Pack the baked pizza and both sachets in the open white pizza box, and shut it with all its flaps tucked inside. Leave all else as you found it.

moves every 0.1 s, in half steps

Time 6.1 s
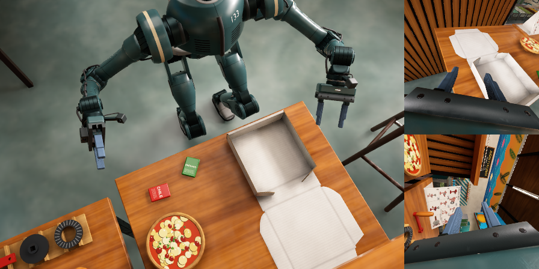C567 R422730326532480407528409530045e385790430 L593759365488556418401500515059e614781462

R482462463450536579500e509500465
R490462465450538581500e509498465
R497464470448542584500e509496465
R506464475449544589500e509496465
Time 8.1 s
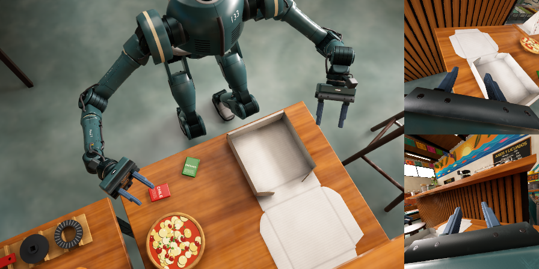C567 R456735303582478447444484419045e391776399 L593759365488556418401500515059e614781462

R512570483451506575500e500478487
R502570482454502572500e500480487
R495568484458500568500
R488566486463496564500
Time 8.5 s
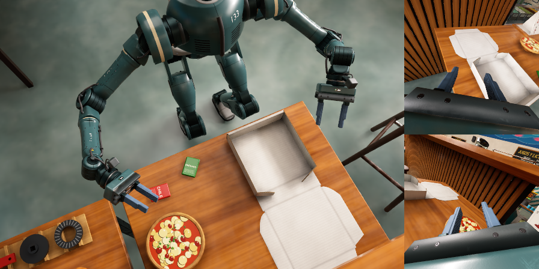C567 R457749300586503449462436433045e391772396 L593759365488556418401500515059e614781462

R481562486468494561500
R479558487470494556500
R476554490474492550500
R473548492479490546500
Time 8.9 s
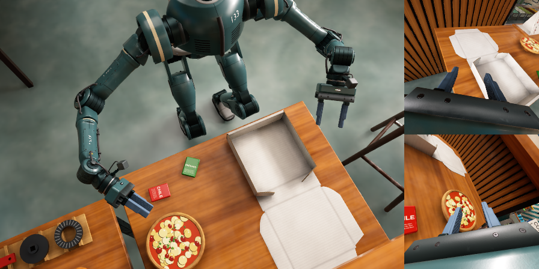C567 R452762297581528449499413451045e391769395 L593759365488556418401500515059e614781462

R473542494482490543500
R475536494484492537500
R476530497489492530500
R480526498492494525500
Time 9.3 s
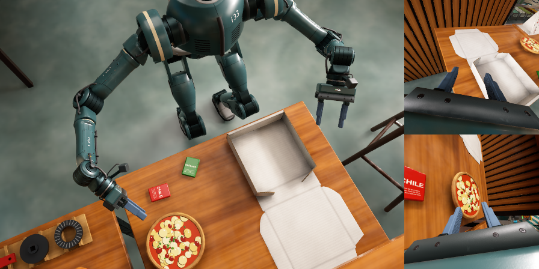C567 R446771296573546450532412464045e391767394 L593759365488556418401500515059e614781462

R484518497493494521500
R488512498495496515500
R492508500498498508500
R496504499
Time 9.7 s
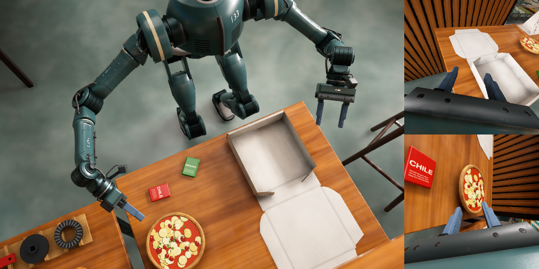C567 R443774295569553451543415469045e391766393 L593759365488556418401500515059e614781462

hold
R502500501500500500500
hold
R500500500
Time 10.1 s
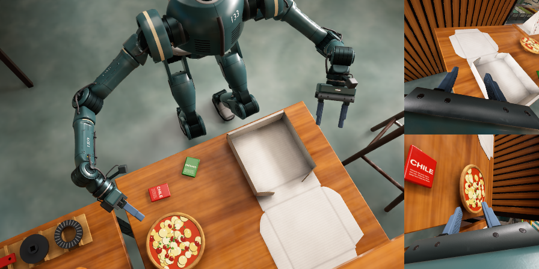C567 R443775295569553451543415469045e391766393 L593759365488556418401500515059e614781462

hold
R503506499498500499500
R509526497495500494500
R516546495493500489500
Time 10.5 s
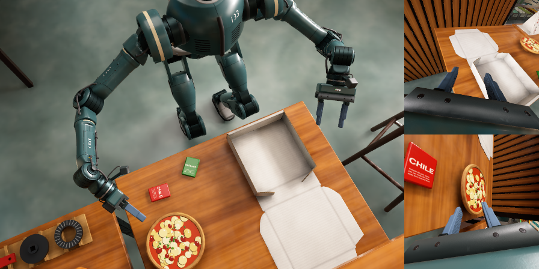C567 R444779295571550450541413471045e391767394 L593759365488556418401500515059e614781462

R518554491492502487500
R520548490493502489500
R525532487496500492500
R529518482497500495500
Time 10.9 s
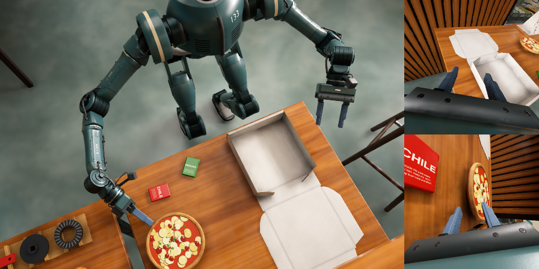C567 R448787293574543448535410475045e394774394 L593759365488556418401500515059e614781462

R530508478497500497500
R530504478
R530502478
R529500482499500497497
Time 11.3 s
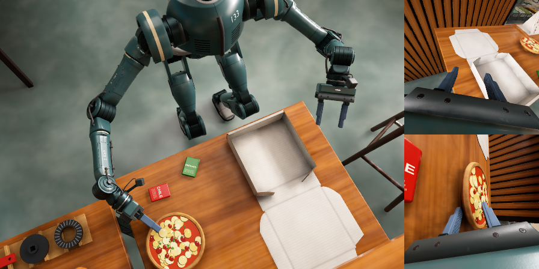C567 R456788287574541447533409476044e400777390 L593759365488556418401500515059e614781462

R516494488494500492500
R505488497491500489497
R498488499490502486500
R498486499488502484497
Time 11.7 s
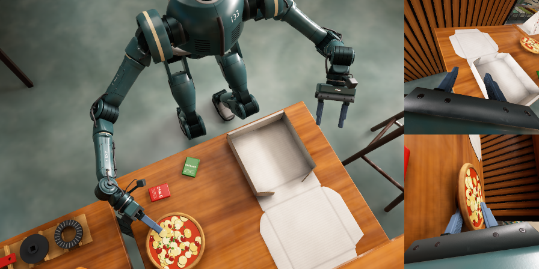C567 R457786286577530444525405482037e402779390 L593759365488556418401500515059e614781462

R500484500488500484500
R498486499490500486497
R498492499
R500498500499500497497
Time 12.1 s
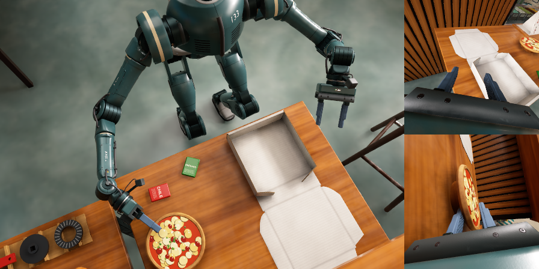C567 R457784286579521443517402488031e404783391 L593759365488556418401500515059e614781462

hold
R499500502500500500497
hold
R500498500500500500497
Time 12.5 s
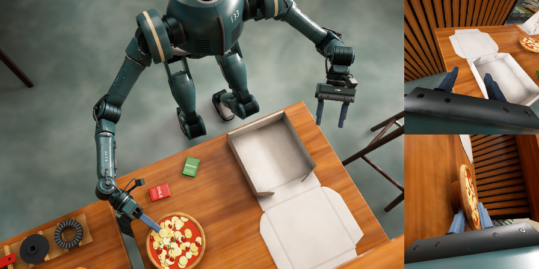C567 R457784286580521443517402488025e403783392 L593759365488556418401500515059e614781462

hold
R500500500500500500497
hold
R500500500500500500497
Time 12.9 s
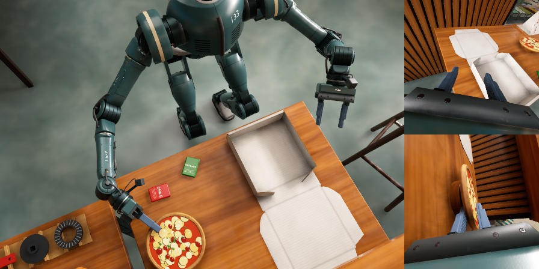C567 R457784286580521443517402488019e404783392 L593759365488556418401500515059e614781462

hold
R500500500500500500497
hold
R500500500500500500497
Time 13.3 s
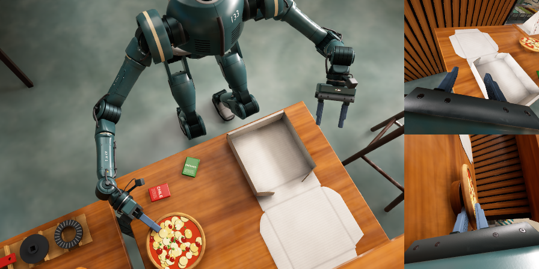C567 R457784286580521443517402488016e404783392 L593759365488556418401500515059e614781462

hold
R500500500500500500497
hold
hold
R500500500500500500497
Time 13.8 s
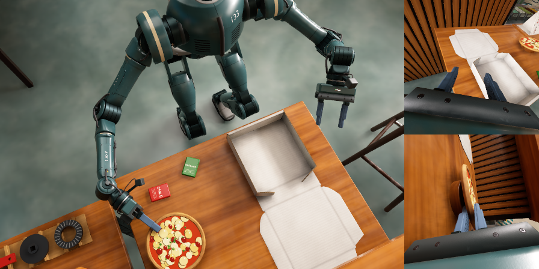C567 R457784286580520443516402488012e404783392 L593759365488556418401500515059e614781462

R500494500
R499484502500500500500
R497474501499500497500
R497468501497500495500
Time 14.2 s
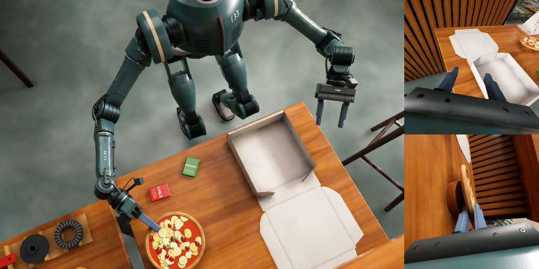C567 R457780286580519443515402489012e403782392 L593759365488556418401500515059e614781462

R500474500
R500486500
R500496500498500499500
hold
R500498500499500497500
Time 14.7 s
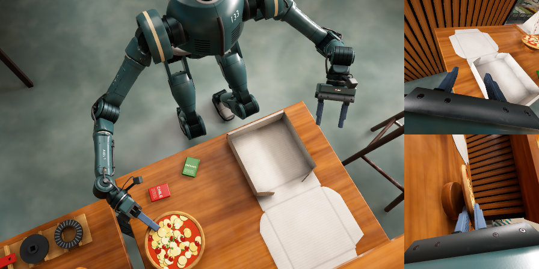C567 R457778286580518443515402489012e403782391 L593759365488556418401500515059e614781462

R508484509499498497500
R520462523
R529448534499496497500
R534448538499496497500
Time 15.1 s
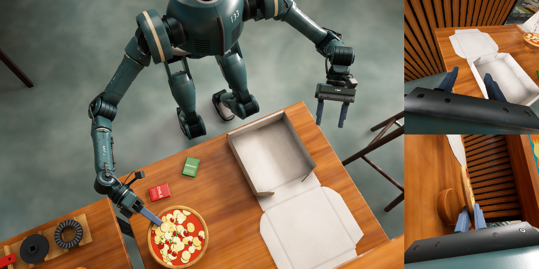C567 R460771291581517444514402490012e400780393 L593759365488556418401500515059e614781462

R539462544498496499500
R546474552498494499500
R556484562499492497500
R563494568499492497500
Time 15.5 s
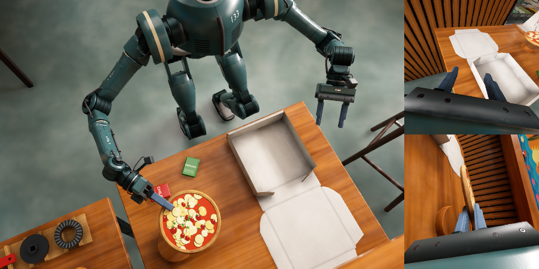C567 R471765302583517447515401491012e395778396 L593759365488556418401500515059e614781462

R563500572499492497500
R563502572499492497500
R565502573501492498500
R565500573500492500500
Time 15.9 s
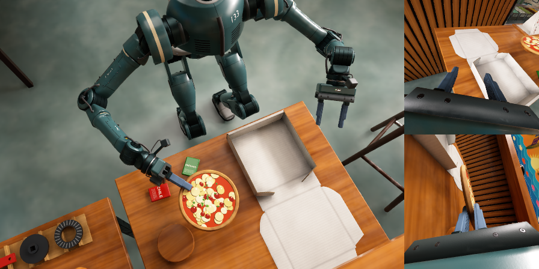C567 R485766317586517451514401492012e391776400 L593759365488556418401500515059e614781462

R567500573498492499500
R565500573499492497500e503502499
R565502573499492497500e512514495
R565502573501492498500e521526494
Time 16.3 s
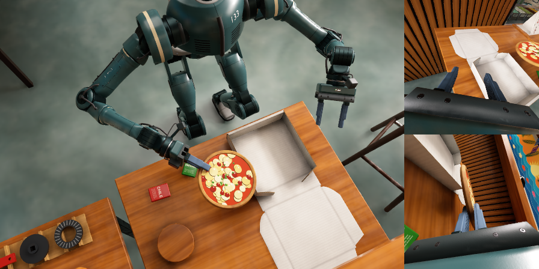C567 R497767331588517455515401493012e391775399 L593759365488556418401500515059e614781462

R565500573501492498500
R565500573499492497500
R565502573499490497500
R563502572499490497500
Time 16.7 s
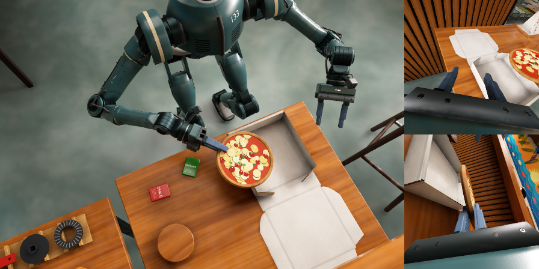C567 R513767349591516461515401494012e399785398 L593759365488556418401500515059e614781462

R563502566500492500500
R567502554503494505500
R566502531505496512500
R564508503508496521500
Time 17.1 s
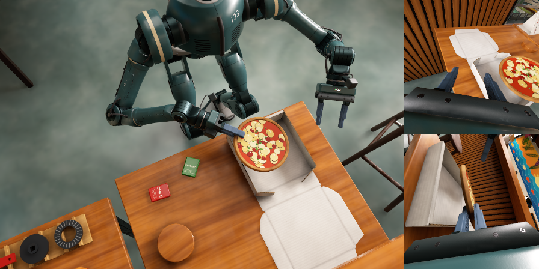C567 R528768360591521465520402492012e414795394 L593759365488556418401500515059e614781462

R554516488510498528500
R537522489510498528500
R523526495509498519500
R512526495503500509505
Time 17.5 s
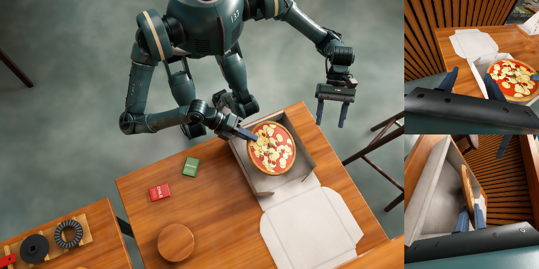C567 R536773358585542469539409486012e427791384 L593759365488556418401500515059e614781462

R508520496503502509504
R505508497505500512518
R504500499506500514500
R504500499505500516525
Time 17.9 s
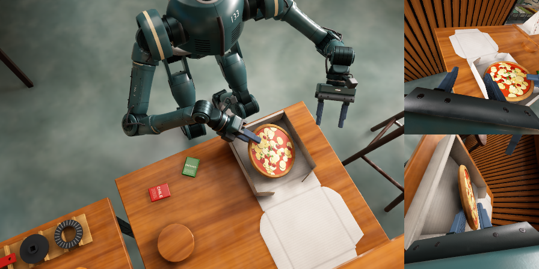C567 R538775357581550470547414482030e431788382 L593759365488556418401500515059e614781462

R504504499507500517500
R502510501509500519519
R500516500507500523500
R497520501509498526511
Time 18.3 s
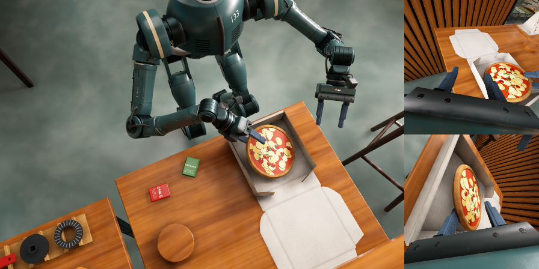C567 R538777357572563473559423478058e436784378 L593759365488556418401500515059e614781462

R496526501511498526500
R495530503511500526500
R495532503509500526500
R495532503509500526503
